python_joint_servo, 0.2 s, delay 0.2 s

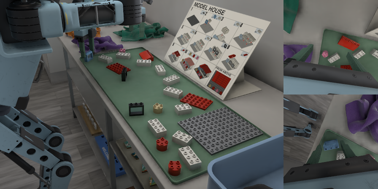R joints 116 -3 -96 109 87 -84 -19, 312 89 45, 0 0 -100, 76 65 0, 62. L joints 129 19 -104 81 103 -82 60, 560 83 112, 0 0 -100, 0 -100 0, 110. Torso joints 403. Base. Camera 21 -1085 490, 38 78 -50, 90 -44 0
right.servo_j([2.021, -0.045, -1.680, 1.894, 1.517, -1.472, -0.336])
right.gripper.move(0.062)
left.servo_j([2.255, 0.333, -1.814, 1.421, 1.797, -1.432, 1.050])
left.gripper.move(0.110)
torso.move(0.403)
base.move(0.000, 0.000, 0.000)

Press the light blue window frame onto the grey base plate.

right.servo_j([2.013, -0.047, -1.689, 1.892, 1.507, -1.467, -0.336])
